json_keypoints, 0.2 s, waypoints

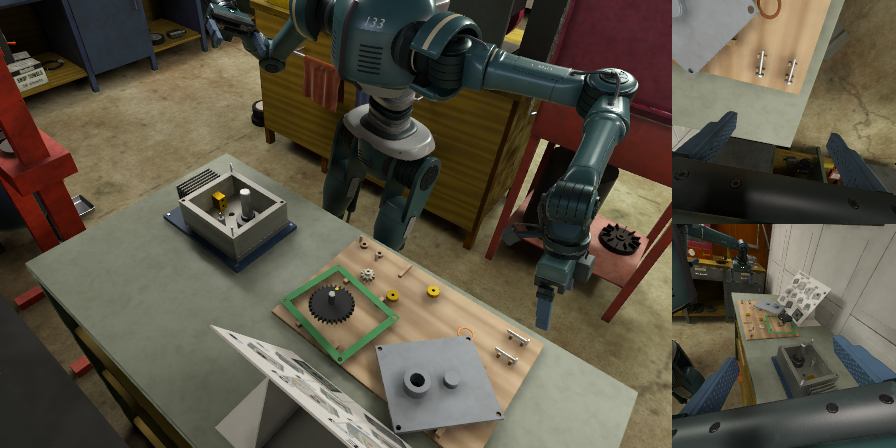R 307 -213 347, 26 93 -25, 90 -14 41, 110. L 239 677 158, -3 24 -97, -99 -16 -1, 106. Base. Camera 869 782 800, -49 -54 -69, -76 65 3
{"right": {"points": [275.7, -324.6, 377.1, 248.0, -203.7, 320.1, 365.4, -221.7, 373.1]}, "left": {"points": [242.5, 649.2, 274.9, 176.6, 667.5, 158.0, 300.6, 687.4, 158.7]}, "base": [0.0, 0.0, 0.000]}

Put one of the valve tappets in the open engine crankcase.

{"right": {"points": [275.8, -324.5, 377.2, 248.1, -203.6, 320.1, 365.4, -221.6, 373.1]}, "left": {"points": [242.8, 649.2, 255.9, 196.5, 670.3, 139.1, 280.8, 684.6, 139.6]}}
